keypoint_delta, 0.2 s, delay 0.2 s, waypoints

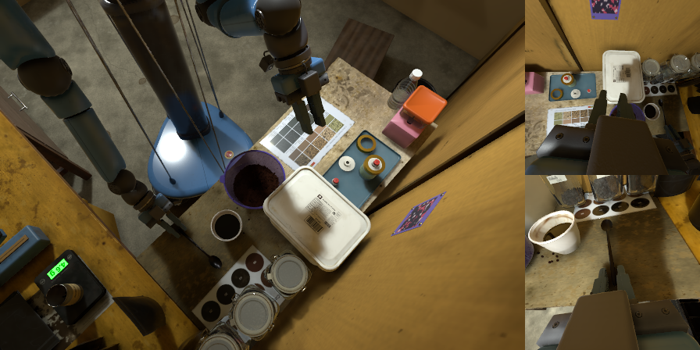R -263 933 144, 64 56 -53, -64 0 -77, 19. L 104 551 307, 35 77 -53, -83 0 -55, 22. Base. Camera 952, 0 94 33, 100 0 0

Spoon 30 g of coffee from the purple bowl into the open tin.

R507495496494510504494510504 L500500500 B500500500
